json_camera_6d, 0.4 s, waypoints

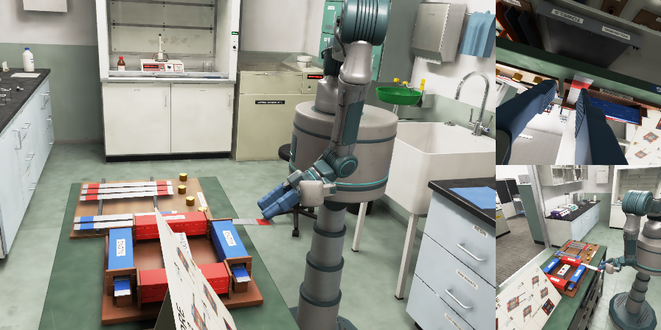R 53 133 1205, -81 59 -2, 27 35 -90, 37. Base. Camera 1492, 6 -94 -35
{"arm": {"position": [0.053, 0.133, 1.205], "rotation": [0.522, 0.732, 0.438, 0.269, 0.346, -0.899], "gripper": 0.037}, "base": [0.000, 0.000, 0.000]}

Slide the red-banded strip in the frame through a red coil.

{"arm": {"position": [0.085, 0.140, 1.224], "rotation": [0.501, 0.743, 0.444, 0.270, 0.354, -0.896], "gripper": 0.037}, "base": [0.000, 0.000, 0.000]}
